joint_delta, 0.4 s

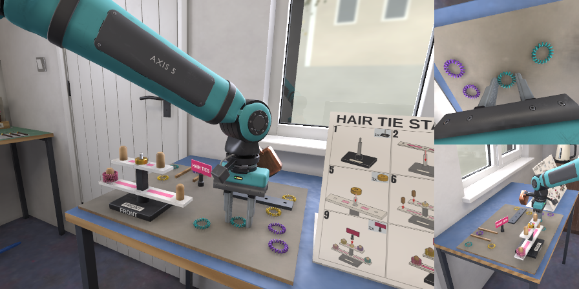R joints 40 10 107 0 63 -40, 567 -421 782, 0 0 -100, 0 100 0, 37. Camera 124 -531 1059, 91 35 -23, 36 -93 3

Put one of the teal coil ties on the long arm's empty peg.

R493474473500554563496
